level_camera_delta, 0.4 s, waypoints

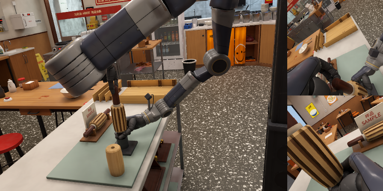R -163 499 861, -49 35 -80, -85 0 52, 0, tips 17 35 123, 17 53 124, 6 45 62, -10 43 56, -22 42 51. L -154 294 873, -1 100 -1, -1 -1 -100, 16, tips 15 -31 124, 24 -65 125, 6 -59 124, -10 -41 59, -21 -41 53. Base. Camera 581, -4 36 93, 99 12 0

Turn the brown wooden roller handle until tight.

R499499502t501513496i501492497m500500500r500500500l501499500 L500501500500586499485t501478492i498515495m500508497r499499498l500499498 B500500500
